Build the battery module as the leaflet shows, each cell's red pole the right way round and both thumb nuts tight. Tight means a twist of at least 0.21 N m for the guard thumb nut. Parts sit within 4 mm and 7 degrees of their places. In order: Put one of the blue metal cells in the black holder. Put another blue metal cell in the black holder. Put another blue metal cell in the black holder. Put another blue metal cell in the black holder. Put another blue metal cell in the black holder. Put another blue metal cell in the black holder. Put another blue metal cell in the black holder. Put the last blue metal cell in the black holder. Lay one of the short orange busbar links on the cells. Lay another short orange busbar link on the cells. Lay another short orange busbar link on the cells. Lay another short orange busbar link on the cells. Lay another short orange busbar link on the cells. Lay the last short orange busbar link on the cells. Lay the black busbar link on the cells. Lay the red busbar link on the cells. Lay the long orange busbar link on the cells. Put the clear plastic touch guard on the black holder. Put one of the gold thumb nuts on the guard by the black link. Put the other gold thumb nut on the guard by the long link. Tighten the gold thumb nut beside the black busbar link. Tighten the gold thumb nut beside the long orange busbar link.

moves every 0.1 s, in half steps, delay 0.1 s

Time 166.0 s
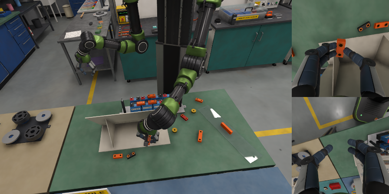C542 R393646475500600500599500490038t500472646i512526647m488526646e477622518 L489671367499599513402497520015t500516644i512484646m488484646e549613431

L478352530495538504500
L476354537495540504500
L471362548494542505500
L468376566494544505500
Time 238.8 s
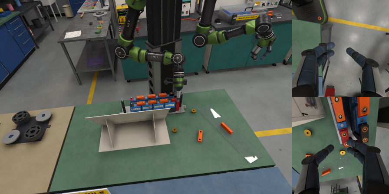C542 R536674436500600502513498599033t500475645i512525646m488525646e461615486 L671646491500600500599500517029t500524645i512478646m488478646e584622527

R535500444500554503500
R534502443498554501500
R534504443498556501500
R534506443498556501500
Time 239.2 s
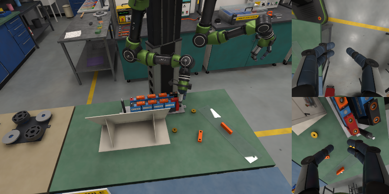C542 R542674428500600502540499592034t500474645i512525646m488525646e474620482 L671646491500600500599500517029t500524645i512478646m488478646e584622527

R534508443498556501500
R532508444500554500500
R532510444500554500500
R532510444500554500500
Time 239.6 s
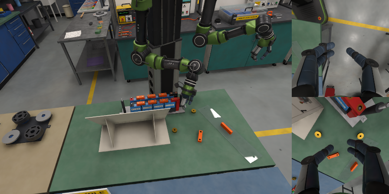C542 R547675419500600501565499576034t500474645i512525646m488525646e487622477 L671646491500600500599500517029t500524645i512478646m488478646e584622527

R531512445497554500500
R529512447495554497500
R529514449492552493500
R527516451489552489500
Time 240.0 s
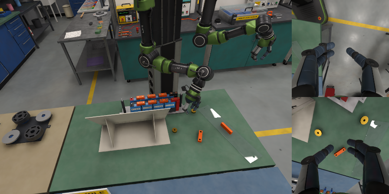C542 R552677410501600500584499554034t500474645i512525646m488525646e497623470 L672646491500600500599500517029t500524645i512478646m488478646e584622527

R527516453486550485500
R527518453486550483500
R527520453486550483500
R527524453490550485500
